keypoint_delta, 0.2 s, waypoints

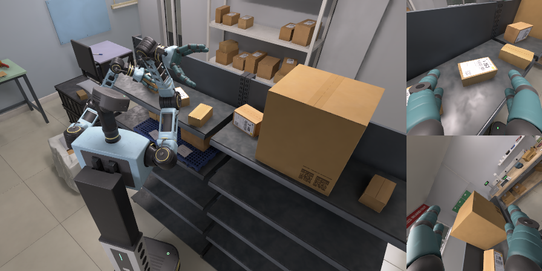R -18 400 843, 88 8 -47, -35 80 -50, 112, tips 19 -66 131, 19 66 131, -19 66 131, -19 -66 131. L -254 697 1273, 87 48 13, 15 0 -99, 112, tips 19 66 131, 19 -66 131, -19 -66 131, -19 66 131. Base. Camera 1161, 1 65 76, 100 -1 0

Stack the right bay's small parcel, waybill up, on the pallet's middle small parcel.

R502500499499501500499501500i500500500r500500500 L501500499501500500501500500r500500500 B475472496
